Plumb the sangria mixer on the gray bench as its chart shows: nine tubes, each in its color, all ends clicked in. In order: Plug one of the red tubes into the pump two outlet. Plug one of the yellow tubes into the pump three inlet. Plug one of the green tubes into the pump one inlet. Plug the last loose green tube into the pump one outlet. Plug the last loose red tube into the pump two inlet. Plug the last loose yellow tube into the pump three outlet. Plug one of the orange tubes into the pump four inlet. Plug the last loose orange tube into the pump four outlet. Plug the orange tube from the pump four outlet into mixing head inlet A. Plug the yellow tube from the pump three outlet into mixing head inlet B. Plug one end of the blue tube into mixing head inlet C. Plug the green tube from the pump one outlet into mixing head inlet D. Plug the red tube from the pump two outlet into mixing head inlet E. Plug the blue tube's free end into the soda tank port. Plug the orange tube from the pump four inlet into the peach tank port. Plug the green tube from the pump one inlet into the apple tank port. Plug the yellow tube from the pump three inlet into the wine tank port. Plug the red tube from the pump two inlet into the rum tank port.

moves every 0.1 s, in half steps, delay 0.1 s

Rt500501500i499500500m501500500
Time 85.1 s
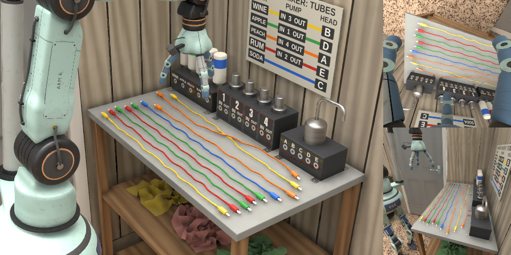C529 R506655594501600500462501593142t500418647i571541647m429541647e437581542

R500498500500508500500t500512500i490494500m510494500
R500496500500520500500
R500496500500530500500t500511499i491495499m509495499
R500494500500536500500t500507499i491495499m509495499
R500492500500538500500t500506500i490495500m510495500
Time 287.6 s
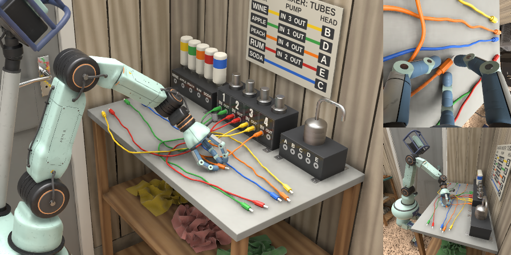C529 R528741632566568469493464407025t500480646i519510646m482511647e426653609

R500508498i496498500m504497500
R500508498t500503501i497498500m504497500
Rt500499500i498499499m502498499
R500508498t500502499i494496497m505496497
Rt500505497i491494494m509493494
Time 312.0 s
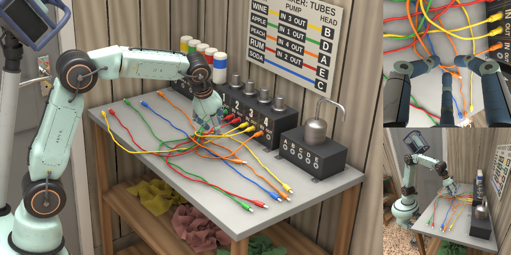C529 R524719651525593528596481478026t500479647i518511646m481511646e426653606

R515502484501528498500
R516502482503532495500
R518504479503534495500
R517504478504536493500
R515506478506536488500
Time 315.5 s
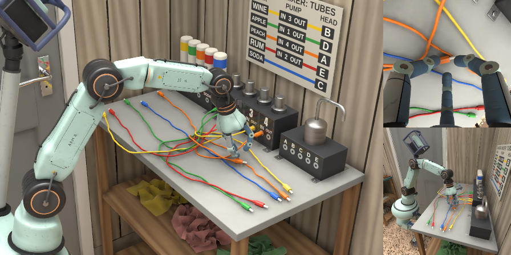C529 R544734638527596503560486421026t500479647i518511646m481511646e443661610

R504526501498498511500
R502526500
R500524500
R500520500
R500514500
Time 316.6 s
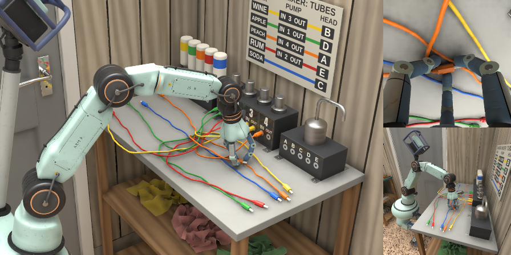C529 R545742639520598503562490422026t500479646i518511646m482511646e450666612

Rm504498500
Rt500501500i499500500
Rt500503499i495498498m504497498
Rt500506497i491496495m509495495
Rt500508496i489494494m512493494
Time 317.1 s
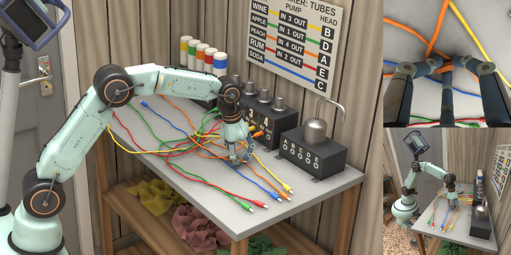C529 R545742638520598503562490422017t500483646i515508647m486508647e450666612

hold
Rm511494495
Ri491497496
R500504500
hold
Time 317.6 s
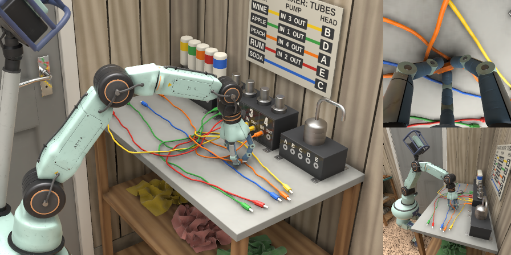C529 R545742638520598503562489422014t500485645i514507645m487508646e450666612

R500506500
hold
hold
R502504500
R502498500i490498496m510493495
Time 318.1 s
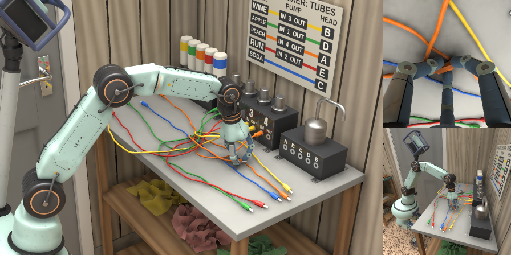C529 R545742638521598503562489422014t500485645i515507646m487508646e450666612

R502490500
R500478500
R500466500
R500466500m512493493
R500472500
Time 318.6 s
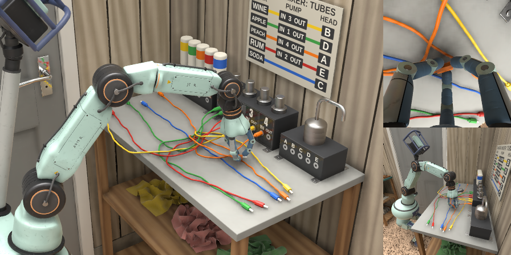C529 R545737638521598503561489422014t500485645i514507645m486507646e449665612

R500482500
Ri491499496m511494494
hold
hold
hold
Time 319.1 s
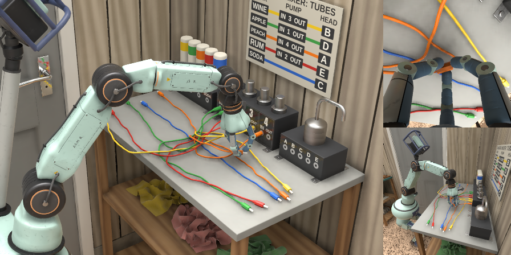C529 R545734638521598503561489422014t500485645i513507645m486507646e449665611

R483500490
R466502477
R451506466
R446514461
R451520464
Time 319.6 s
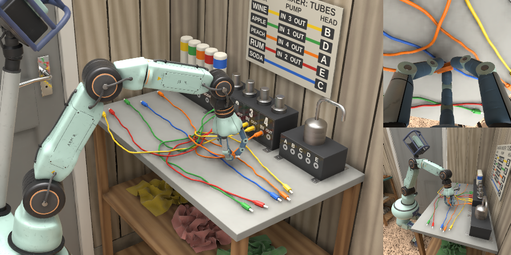C529 R539735634521598503561489422014t500485645i513507645m486507646e443660609

R461526472
R478528485m513494494
R490522492
R497512497
hold
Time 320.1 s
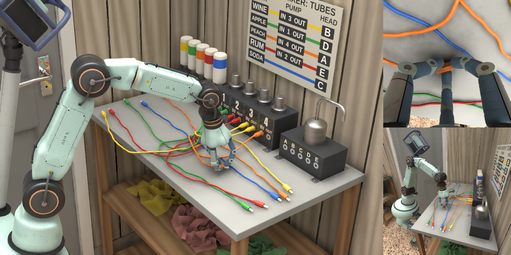C529 R530741628521598503562489422014t500485645i513508645m486507646e435656607

hold
hold
R503500495500502500500
R506500490500506500500
R509500486500510500500t499505498i492498497m514495493
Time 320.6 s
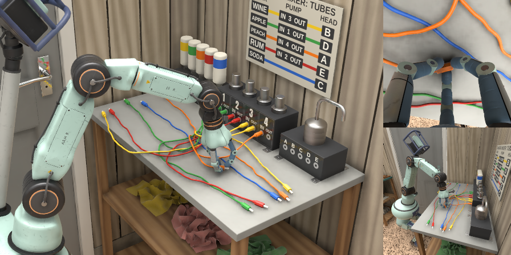C529 R530742627521598503560489421014t500485645i513508645m486507647e435656607

R510500481500514500500
R512500479500514500500
R513498476500514500500
R513498476500514500500
R513500476500516500500t499505498m514494492
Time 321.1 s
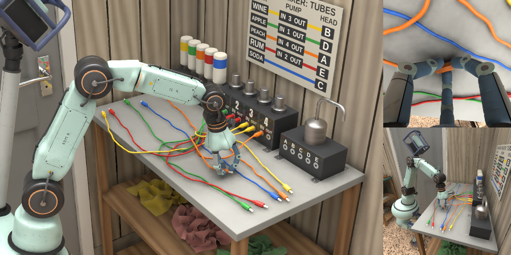C529 R533741621521598500550490414014t500485646i513508646m486508646e437657606

R513502476500516500500
R513500475500514500500
R515500474500514498500
R518500473498516499500
R525500459498522500500
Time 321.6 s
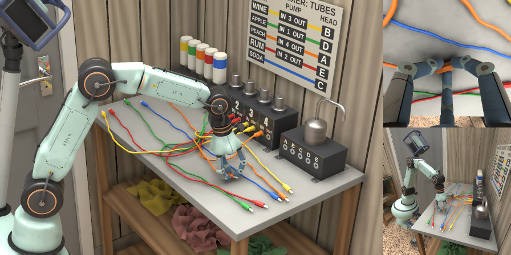C529 R536741615521598498538490408014t500485646i513507646m487507646e440658605

R533500447500528500500
R530500452500524500500
R521502466500518500500
R517500476500512498500
R512500481498508499500
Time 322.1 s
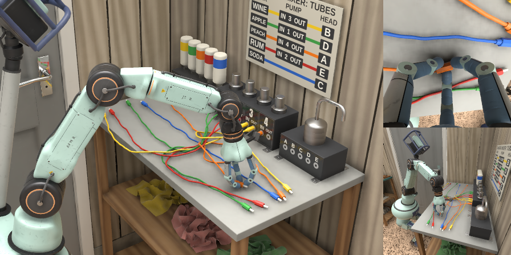C529 R544741604520598493517490402014t500485646i513507646m487507646e446661603

R508500490
R503500495500502500500
R500500498
Rt499505498i493499497m514495493
hold
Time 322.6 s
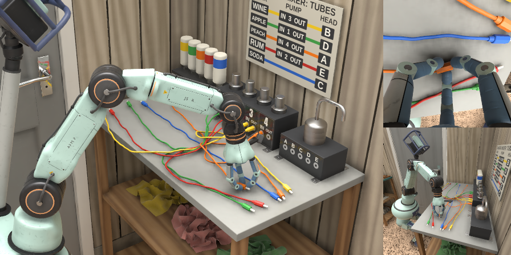C529 R545741601520598492514489402014t500485646i513507646m487507646e447662603

Rt499504498i495499498m510496495
Rt500501499i498500499m504499498
Rt500499500i501501500m499500500
Rt500497500i503502500m497501500
Rt500497500m497502500
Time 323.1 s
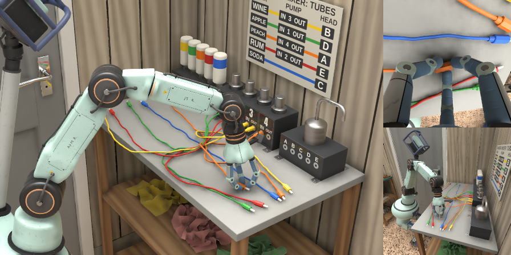C529 R545741601520598492514489402016t500483646i514508645m486508646e447662603

hold
Rm499501500
Rt500499500i501501500m498501500
Rt500499500i502501500
R500498500t500498501i502501501
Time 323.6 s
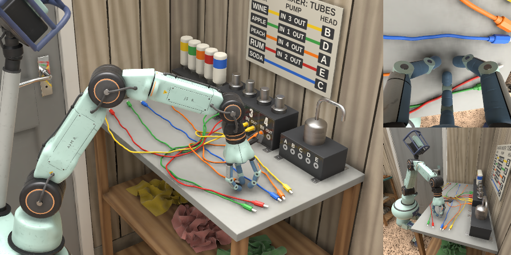C529 R545741601520598492514489402022t500481646i517509646m483510646e447662603

R500496500
R500488500
R500482500
R499486502499502496500
R497492505496506491500
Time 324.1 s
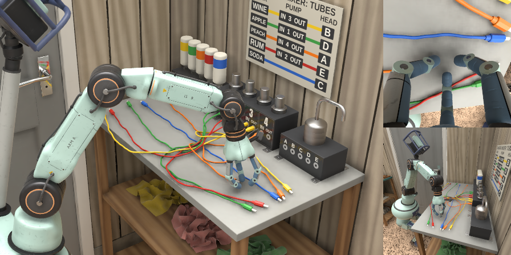C529 R545739601520598492514489402026t500479647i519510647m482510646e447662603

R491496506492514483500
R488496509489518478500
R488494509488520474500
R488494511486520475500
R488494511484520475500
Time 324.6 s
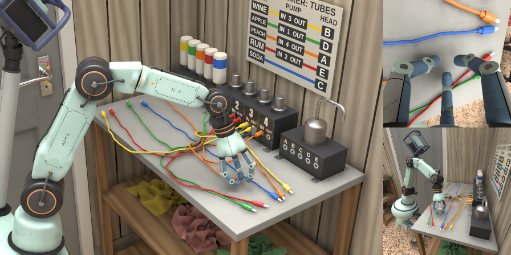C529 R543737603536591480497479402026t500479647i519510647m482510646e438657605

R488494511484520477500
R488496511484520477500
R488496511482520477500
R490496511483518479500
R492496510483516481500
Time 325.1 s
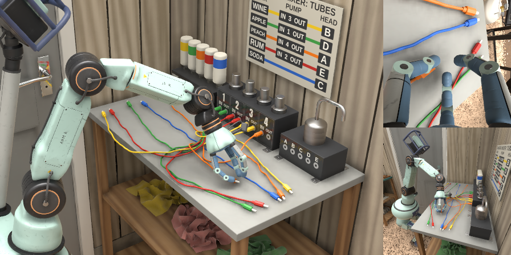C529 R540735606549577459474468409026t500479647i519510647m482510646e432655607

R494498508487512487500
R497498505491510490500
R499500502
hold
hold
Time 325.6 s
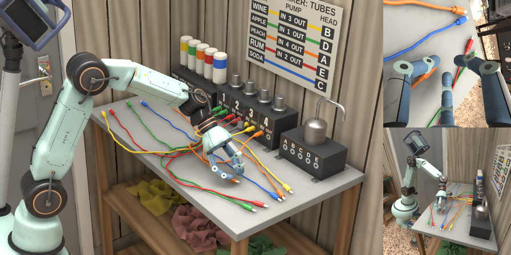C529 R539734607552568449463464415026t500479647i519510647m482510646e433656609

R500486498500492502500
R497470497503486503500
R494458491506480507500
R493452487508476508500
R490450484509474510500
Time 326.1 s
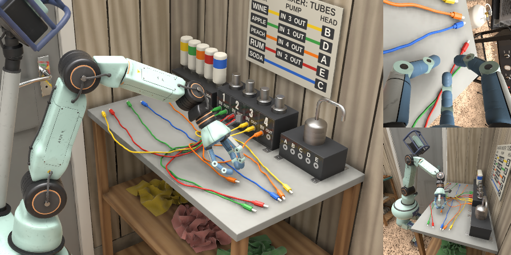C529 R538728606555572457475465410026t500479647i519510647m482510646e428653607

R488450482507476513500
R485452479507476513500
R484456477507476513500
R482456473507476511500
R479458472505476511500
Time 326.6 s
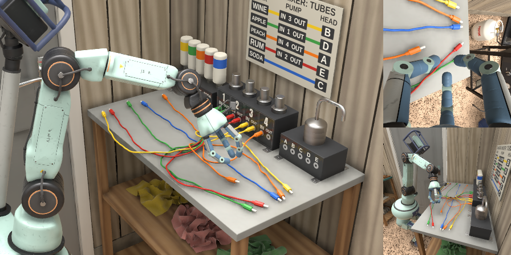C529 R534715601554580475500470405026t500479647i519510647m482510646e417650602

R475462471502474510500
R470464470501472506500
R470466470500472502500
R471474472500472500500
R475484473500470498500
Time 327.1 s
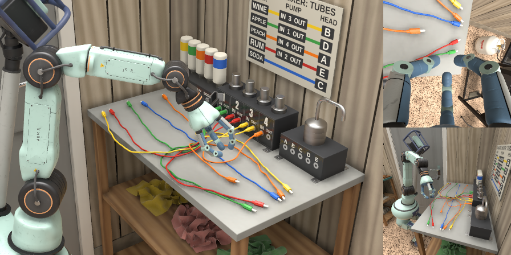C529 R528706594554583488522473406026t500479647i519510647m482510646e407648602

R480494474499470496500
R489508478499472496500
R496522484499476496500
R506532492500482498500
R510532498500488500500
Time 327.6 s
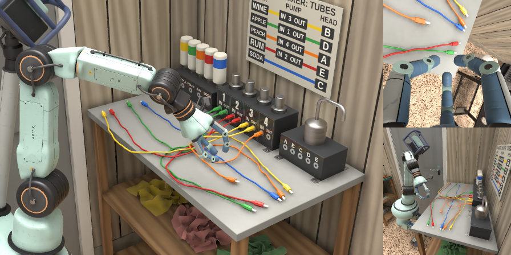C529 R523707588558582504546471416026t500479647i519510647m482510646e402648605

R508520498
hold
R500502500
hold
hold
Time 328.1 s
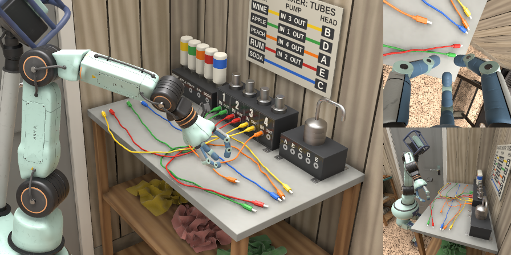C529 R525710588557582506549471418026t500479647i519510647m482510646e405648605

R500500502500506500500
R501502504500514500500
R502506510499520504500
R504508518500522508500
R506514525501524512500
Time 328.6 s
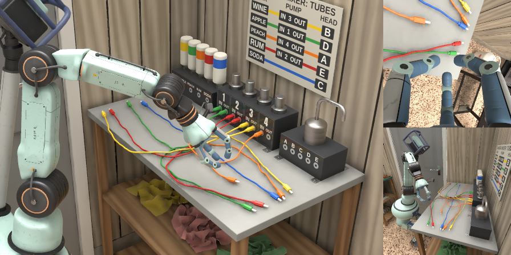C529 R525711589556583499541472413026t500479647i519510647m482510646e404648604

R508518533501526514500
R509522541501528514500
R509526547501530512500
R507524550501530506500
R503522551500528498500
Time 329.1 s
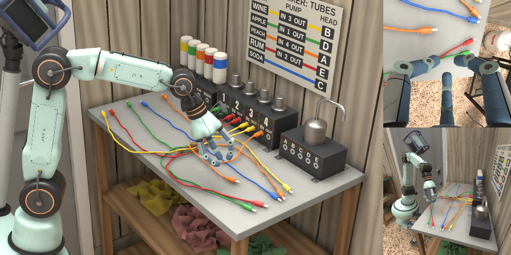C529 R527717599545589487520476405026t500479647i519510647m482510646e412649602

R500520545498524490500
R499518541494522485500
R500518535492520483500
R501520531492520481500
R502524528492520481500
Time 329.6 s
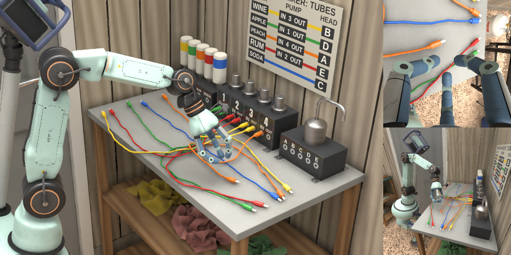C529 R528722610550582473496471405026t500479647i519510647m482510646e415649602

R504528526490520482500
R506534519490518482500
R509540512490518484500
R511540504491514488500
R510538500494510493500
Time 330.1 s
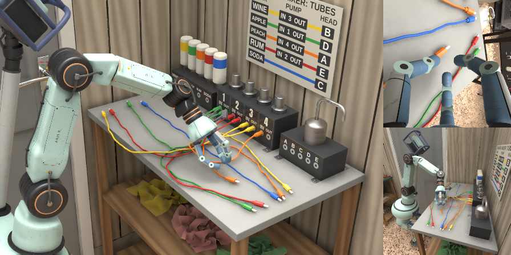C529 R529730615556571458476465409026t500479647i519510647m482510646e422651605

R505520497
R501506498500502498500
hold
hold
R503500497500496500500
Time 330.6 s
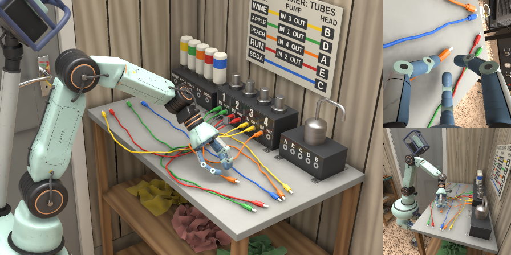C529 R531735615556568453471463412026t500479647i519510647m482510646e426653608

R509502494498492499500
R514504491497490497500
R518508490497488495500
R516510490497490497500
R514514491498492499500
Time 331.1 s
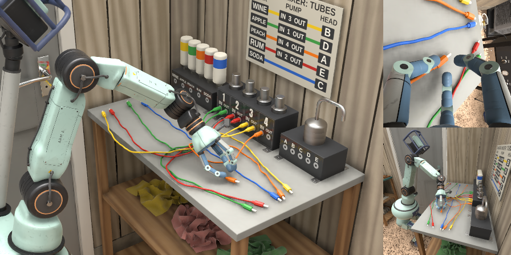C529 R534736613562565456477462410026t500479647i519510647m482510646e426653607

R509518494500496498500
R503518497
R502518500
R502516500
R500510500
